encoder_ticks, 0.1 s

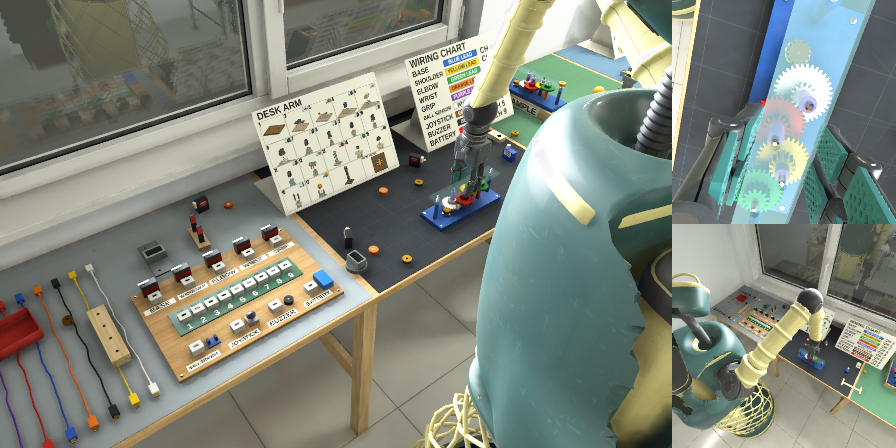R joints 126 -1 5 112 -14 -15 89, 666 -179 91, 0 0 -100, 96 29 0, 43. Torso joints 704. Base. Camera -362 565 1017, 71 -25 -66, -33 -94 0
3482,2042,2100,3317,1891,1878,3065,43,704,0,0,2048

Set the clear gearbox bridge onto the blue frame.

3477,2040,2100,3316,1892,1882,3065,40,704,0,0,2048
